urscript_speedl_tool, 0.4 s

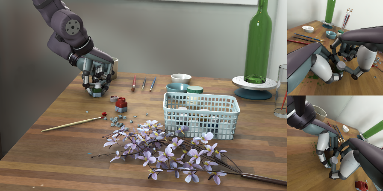R -133 445 1481, 3 100 2, 78 -4 62, 11, tips 15 23 121, 17 61 122, 7 38 66, -9 37 58, -23 35 52. L -125 458 1490, 20 63 -75, -97 0 -25, 15, tips 15 -13 139, 15 -47 141, 7 -37 66, -9 -36 58, -23 -36 52. Camera 473, 1 30 95, 100 -4 0

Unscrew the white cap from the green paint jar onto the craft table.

speedl(in_tool([-0.001, -0.001, 0.000, 0.00, 0.00, -0.02]), a=5) # right
rq_move(221) # right
set_thumb([-0.001, -0.005, 0.000]) # right
set_index([-0.002, 0.005, 0.000]) # right
set_middle([0.000, 0.000, 0.000]) # right
set_ring([0.000, 0.000, 0.000]) # right
set_little([0.000, 0.000, 0.000]) # right
speedl(in_tool([0.000, 0.000, 0.000, 0.00, 0.00, 0.00]), a=5) # left
rq_move(255) # left
set_thumb([0.000, 0.000, 0.000]) # left
set_index([0.000, 0.000, 0.000]) # left
set_middle([0.000, 0.000, 0.000]) # left
set_ring([0.000, 0.000, 0.000]) # left
set_little([0.000, 0.000, 0.000]) # left
